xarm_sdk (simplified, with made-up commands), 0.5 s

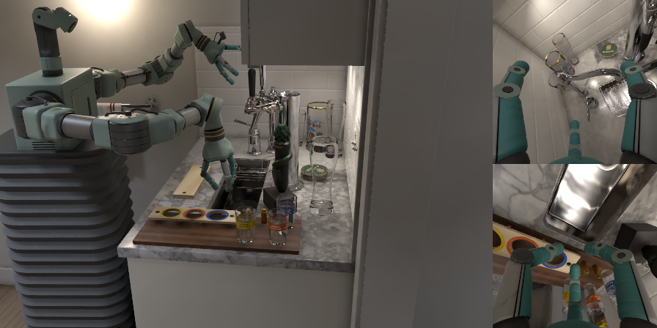R 571 -176 98, 15 -2 -99, 98 -12 15, 36, tips 0 -28 146, 22 12 146, -22 13 146. L 602 333 356, 81 -11 -57, -14 -99 0, 142, tips 0 82 147, 71 -41 147, -71 -41 147. Base. Camera 681 -1472 678, -3 93 -37, 100 3 -2
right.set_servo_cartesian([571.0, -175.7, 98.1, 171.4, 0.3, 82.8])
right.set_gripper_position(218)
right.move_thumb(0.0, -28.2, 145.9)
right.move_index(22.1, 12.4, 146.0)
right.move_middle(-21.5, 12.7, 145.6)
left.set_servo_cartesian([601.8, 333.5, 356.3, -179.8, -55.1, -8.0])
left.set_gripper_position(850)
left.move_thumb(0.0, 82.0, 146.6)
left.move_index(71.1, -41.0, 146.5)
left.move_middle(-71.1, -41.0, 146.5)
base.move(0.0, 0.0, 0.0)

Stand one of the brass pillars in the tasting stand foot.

right.set_servo_cartesian([642.8, -250.8, 96.5, 168.2, -0.2, 82.8])
right.set_gripper_position(229)
right.move_thumb(0.0, -27.2, 146.5)
right.move_index(23.7, 13.4, 146.8)
right.move_middle(-23.6, 13.2, 146.6)
left.set_servo_cartesian([601.9, 333.4, 356.3, -179.7, -55.1, -8.0])
base.move(0.0, -0.1, 0.0)
